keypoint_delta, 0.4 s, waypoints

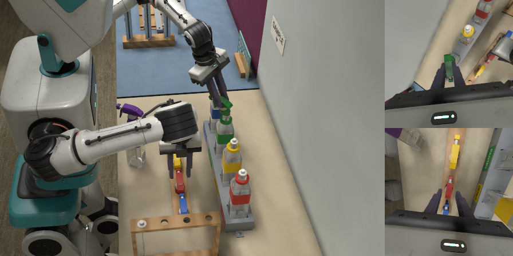R -19 1141 997, 0 100 0, 99 0 12, 44. L 113 951 1143, 33 94 -1, -67 23 -71, 20. Base. Camera 1241, 1 68 73, 100 -2 0

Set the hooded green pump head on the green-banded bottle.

R500500500 L500502499505499507492503493 B500500500
